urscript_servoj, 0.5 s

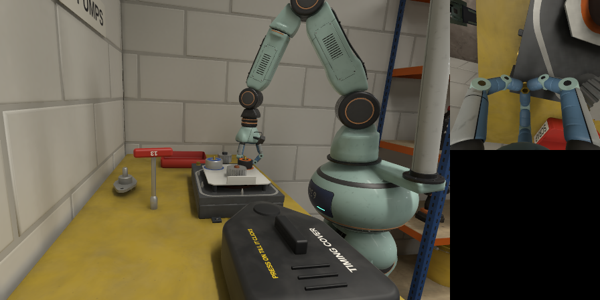R joints 28 19 134 8 21 -21, 292 -162 909, 1 -1 -100, 97 -25 1, 10, tips 0 -13 133, 11 6 133, -11 7 133. Torso joints 296. Base. Camera 555 743 1161, -19 -96 -21, -98 18 5
servoj([0.4852, 0.3231, 2.3474, 0.1425, 0.3663, -0.3641])
rq_move(238)
set_thumb([0.000, -0.013, 0.133])
set_index([0.011, 0.006, 0.133])
set_middle([-0.011, 0.007, 0.133])
set_torso([0.296])
set_base([0.000, 0.000, 0.0000])

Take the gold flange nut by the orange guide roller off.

servoj([0.4850, 0.3252, 2.3475, 0.1437, 0.3639, -0.3694])
rq_move(225)
set_thumb([0.000, -0.017, 0.132])
set_index([0.015, 0.008, 0.133])
set_middle([-0.015, 0.009, 0.133])
set_base([0.000, 0.000, -0.0002])
